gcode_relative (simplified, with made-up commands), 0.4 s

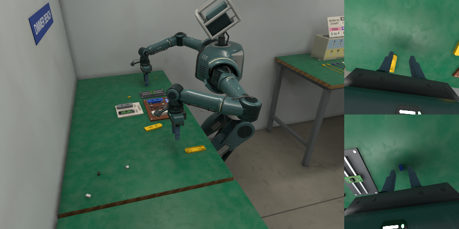R 500 -304 838, 0 0 -100, 37 -93 0, 33. L 274 449 891, 0 0 -100, 28 -96 0, 44. Base. Camera 247 1426 1560, 4 -86 -50, -100 -3 -2

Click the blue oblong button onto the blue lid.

T1 G91 G1 X-0.3 Y0.2 Z-5.4 A-0.4 B-0.1 C-0.2 S20.9
